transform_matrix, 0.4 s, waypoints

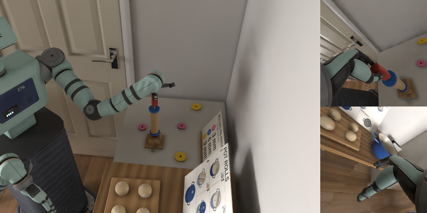R 426 -191 242, 0 0 -100, 100 0 0, 81, tips 13 -10 103, 18 89 104, 3 90 105. L 448 452 336, 6 10 -99, 83 -56 -1, 12, tips 14 -22 105, 14 -55 105, 5 -38 53. Base. Camera 1090 -381 1262, -43 59 -69, 81 59 0
right matrix: 0.000 1.000 -0.002 0.426 1.000 0.000 0.000 -0.191 0.000 -0.002 -1.000 0.242; gripper: 0.081; thumb: 0.013 -0.010 0.103; index: 0.018 0.089 0.104; middle: 0.003 0.090 0.105
left matrix: 0.556 0.829 0.058 0.448 0.823 -0.559 0.102 0.452 0.117 -0.009 -0.993 0.336; gripper: 0.012; thumb: 0.014 -0.022 0.105; index: 0.014 -0.055 0.105; middle: 0.005 -0.038 0.053
base: 0.000 0.000 0.000

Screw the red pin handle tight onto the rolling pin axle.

right matrix: 0.000 1.000 -0.003 0.427 1.000 0.000 -0.001 -0.190 -0.001 -0.003 -1.000 0.242
left matrix: 0.556 0.829 0.056 0.449 0.823 -0.559 0.101 0.453 0.115 -0.011 -0.993 0.333; gripper: 0.000; thumb: 0.014 -0.036 0.100; index: 0.015 -0.042 0.101
